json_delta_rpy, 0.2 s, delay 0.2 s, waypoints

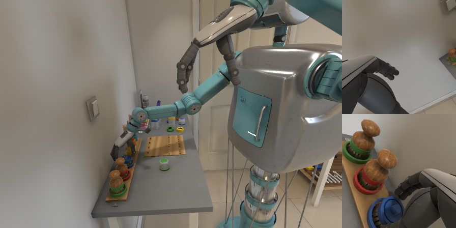R 639 -201 61, 1 1 -100, 95 32 1, 62, tips 15 8 125, 24 85 126, 7 85 126. L 396 231 492, 0 0 -100, -100 0 0, 96, tips 15 12 123, 21 -106 124, 4 -106 125. Base. Camera 550 569 570, -18 -91 -37, -98 22 -5

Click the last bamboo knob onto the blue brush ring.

{"right": {"position": {"x": -3.6, "y": 9.4, "z": 35.4}, "rotation": {"roll": -0.4, "pitch": 0.2, "yaw": -0.5}, "thumb": {"thumb_x": 0.1, "thumb_y": -0.4, "thumb_z": 0.0}, "index": {"index_x": 0.0, "index_y": 1.0, "index_z": 0.0}, "middle": {"middle_x": 0.0, "middle_y": 1.1, "middle_z": 0.0}}, "left": {"position": {"x": 0.1, "y": 0.0, "z": -0.2}}, "base": {"forward": -0.1, "left": 0.0, "turn_left": 0.0}}
